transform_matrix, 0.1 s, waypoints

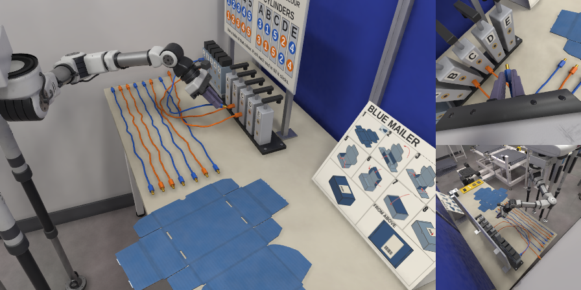R 812 65 142, 58 -39 -72, -56 -83 0, 13. Base. Camera 447 -968 847, 26 73 -63, 94 -33 0
matrix: 0.591 -0.564 0.577 0.812 -0.407 -0.826 -0.390 0.065 0.697 -0.004 -0.717 0.142; gripper: 0.013
base: 0.000 0.000 0.000

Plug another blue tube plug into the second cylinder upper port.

matrix: 0.650 -0.420 0.634 0.824 -0.304 -0.908 -0.290 0.098 0.697 -0.004 -0.717 0.145; gripper: 0.000
